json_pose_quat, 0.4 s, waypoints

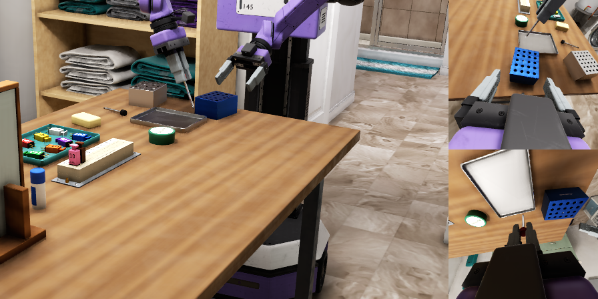R 651 -77 119, 8 42 -90, -98 18 0, 15. L 474 9 78, 81 -26 -53, -30 -95 0, 94. Camera 2225 525 524, -90 -28 -33, -31 95 5
{"right": {"position": [0.651, -0.077, 0.119], "rotation": [0.168, -0.623, 0.751, 0.140], "gripper": 0.015}, "left": {"position": [0.474, 0.009, 0.078], "rotation": [0.075, 0.864, -0.133, 0.481], "gripper": 0.094}}

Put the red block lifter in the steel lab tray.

{"right": {"position": [0.673, -0.091, 0.092], "rotation": [0.200, -0.617, 0.744, 0.162], "gripper": 0.000}, "left": {"position": [0.452, 0.057, 0.127], "rotation": [0.074, 0.863, -0.133, 0.481]}}
